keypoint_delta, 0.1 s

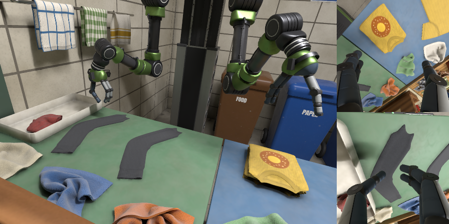R -289 363 854, 19 96 -18, 92 -24 -30, 30, tips 0 -24 145, 12 23 146, -12 23 146. L 386 191 524, 7 98 -16, 38 -17 -91, 126, tips 0 75 145, 12 -74 147, -12 -74 147. Base. Camera 1273, 4 43 90, 100 -8 0

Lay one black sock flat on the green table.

R520511498491502509505505526t500500500i500500500m500500500 L500500500 B500500500
